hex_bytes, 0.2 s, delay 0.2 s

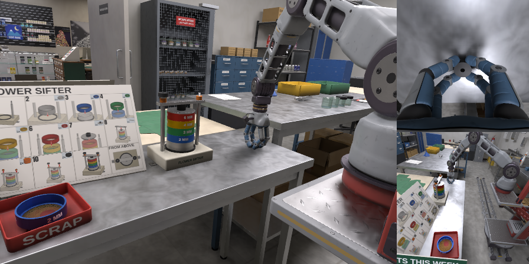R 266 365 1044, 0 100 0, -60 0 80, 9, tips 19 -13 145, 18 12 145, -18 12 145, -18 -12 145. Base. Camera 382, 2 29 96, 100 -6 0

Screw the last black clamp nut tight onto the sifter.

8008007FA800800800FFF7F680D7FF80080080080080080080080E7FD800800800
